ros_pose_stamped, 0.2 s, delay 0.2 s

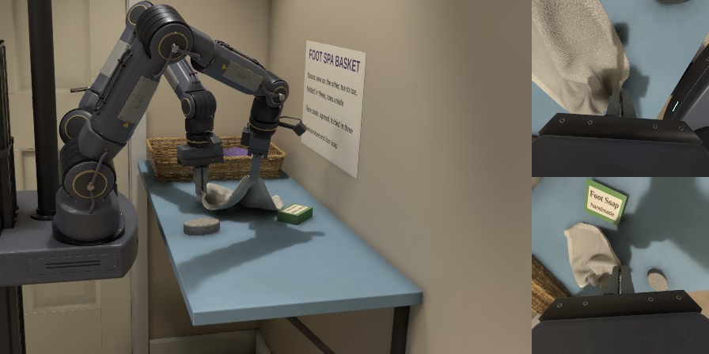R 454 -106 125, -6 26 -96, -34 -91 -23, 3. L 348 27 51, 4 2 -100, -98 -18 -4, 4. Base. Camera 49 -1615 538, 27 93 -26, 96 -27 4
right_pose: {position: {x: 0.4538, y: -0.1061, z: 0.1247}, orientation: {x: -0.977, y: 0.165, z: 0.054, w: 0.125}}
right_gripper: {position: 0.0031}
left_pose: {position: {x: 0.3476, y: 0.0274, z: 0.0512}, orientation: {x: -0.769, y: 0.639, z: -0.010, w: 0.019}}
left_gripper: {position: 0.0038}
base: {forward: 0.0000, left: 0.0000, turn_left: 0.000}

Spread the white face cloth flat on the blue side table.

right_pose: {position: {x: 0.4681, y: -0.0973, z: 0.1879}, orientation: {x: -0.956, y: 0.267, z: -0.013, w: 0.121}}
right_gripper: {position: 0.0000}
left_pose: {position: {x: 0.3786, y: 0.0478, z: 0.1401}, orientation: {x: -0.703, y: 0.707, z: -0.037, w: 0.064}}
left_gripper: {position: 0.0000}
